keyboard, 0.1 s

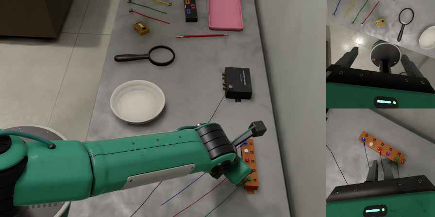R 171 720 396, 40 87 30, 59 1 -80, 14. L -124 456 917, 0 100 0, 10 0 -99, 110. Camera 757, 0 79 62, 100 0 0

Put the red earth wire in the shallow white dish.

R> d1 f3 s1
